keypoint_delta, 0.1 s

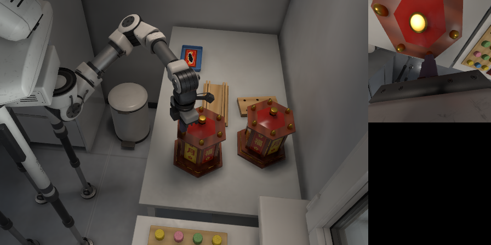R 28 884 686, 1 100 -1, 47 -1 -88, 0. Base. Camera 1102, 3 78 63, 100 -3 0

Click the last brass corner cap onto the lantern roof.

R500514500500500500500500500
